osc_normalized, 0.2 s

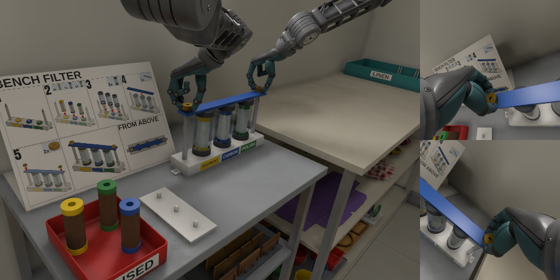R 260 -216 200, 0 0 -100, 99 15 0, 22, tips 14 27 124, 23 63 124, 7 64 124, -10 42 56. L 260 95 200, 0 0 -100, -93 -36 0, 22, tips 14 -28 124, 24 -66 125, 6 -64 125, -10 -42 56. Base. Camera -324 630 487, 61 -66 -44, -70 -70 9

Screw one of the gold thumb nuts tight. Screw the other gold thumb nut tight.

[0.003, -0.002, 0.000, -0.004, -0.001, -0.649, 0.86, 0.007, 0.016, -0.001, 0.005, 0.001, 0.006, -0.005, -0.001, 0.001, 0.000, 0.000, 0.000, 0.002, -0.006, 0.000, -0.002, -0.006, -0.646, 0.86, 0.000, 0.007, 0.001, -0.001, -0.011, 0.001, 0.000, 0.000, 0.000, 0.000, -0.015, -0.009, 0.000, 0.000, 0.000]
